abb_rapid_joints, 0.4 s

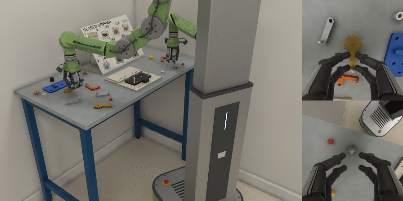R joints -15 -6 40 69 134 128 16, 478 -90 55, 0 0 -100, -68 73 0, 31, tips 19 -23 147, 18 23 147, -18 23 147, -18 -23 146. L joints 48 13 26 60 138 121 -64, 399 555 47, 0 0 -100, 89 45 0, 9, tips 19 13 146, 18 -13 145, -18 -12 145, -18 12 146. Torso joints 829. Base. Camera -1126 855 776, 79 -39 -48, -45 -90 -1
T_ROB_R: MoveAbsJ [-15.1,-6.5,39.8,68.9,134.4,127.8,16.3], vmax, fine, tool0;
T_ROB_R: g_MoveTo 30.8;
T_ROB_R: Set_thumb [18.5,-23.5,146.5];
T_ROB_R: Set_index [18.4,23.3,146.9];
T_ROB_R: Set_middle [-18.4,23.1,146.6];
T_ROB_R: Set_ring [-18.4,-23.5,146.5];
T_ROB_L: MoveAbsJ [48.4,12.7,25.8,59.7,138.2,121.5,-63.6], vmax, fine, tool0;
T_ROB_L: g_MoveTo 9.4;
T_ROB_L: Set_thumb [18.9,12.5,145.7];
T_ROB_L: Set_index [18.4,-12.9,145.4];
T_ROB_L: Set_middle [-18.4,-12.2,145.4];
T_ROB_L: Set_ring [-18.4,12.4,145.5];
Set_torso [829.1];
Set_base [0.0,0.0,0.0];

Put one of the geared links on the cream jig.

T_ROB_R: MoveAbsJ [-15.0,-6.6,39.8,69.0,134.5,127.8,16.2], vmax, fine, tool0;
T_ROB_R: g_MoveTo 31.3;
T_ROB_R: Set_thumb [18.5,-23.7,146.6];
T_ROB_R: Set_index [18.4,23.7,147.0];
T_ROB_R: Set_middle [-18.4,23.5,146.7];
T_ROB_R: Set_ring [-18.4,-23.4,146.8];
T_ROB_L: MoveAbsJ [46.7,8.9,28.9,63.7,135.1,126.2,-59.3], vmax, fine, tool0;
T_ROB_L: g_MoveTo 0.0;
T_ROB_L: Set_thumb [18.8,-12.3,131.8];
T_ROB_L: Set_index [18.4,23.0,123.5];
T_ROB_L: Set_middle [-18.4,22.6,123.5];
T_ROB_L: Set_ring [-18.4,-23.5,123.6];
Set_base [-0.1,0.1,0.0];
